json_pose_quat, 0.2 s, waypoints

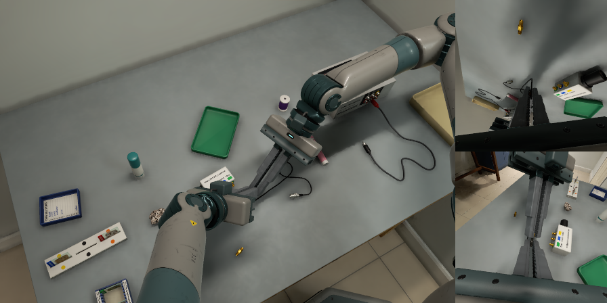R 445 -314 829, 36 61 -71, 86 -51 0, 8. L 460 -288 846, -36 -61 -71, 92 -14 -36, 7. Camera 459 63 1596, 8 -51 -86, -97 -22 3
{"right": {"position": [0.445, -0.314, 0.829], "rotation": [0.192, -0.802, -0.457, -0.333], "gripper": 0.008}, "left": {"position": [0.460, -0.288, 0.846], "rotation": [0.095, 0.655, 0.651, -0.372], "gripper": 0.007}}

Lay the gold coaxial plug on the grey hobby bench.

{"right": {"gripper": 0.000}, "left": {"position": [0.461, -0.288, 0.848], "rotation": [0.095, 0.656, 0.650, -0.373], "gripper": 0.000}}
